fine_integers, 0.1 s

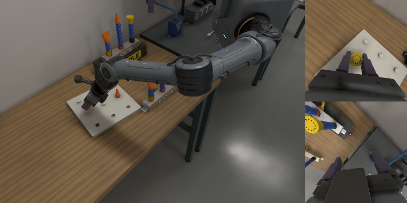R 381 -270 257, 0 0 -100, 0 -100 0, 94. L 703 203 64, 53 -22 -82, -38 -92 0, 34. Base. Camera 489 891 804, -7 -67 -74, -99 11 -1
38084,-26974,25671,-31410,7,-11,9400,70257,20322,6395,28311,-5641,9014,3444,0,0,0

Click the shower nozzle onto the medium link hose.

38054,-26978,25662,-31414,8,-6,9400,66675,17308,8836,27036,-8501,8535,2434,12,-2,-2
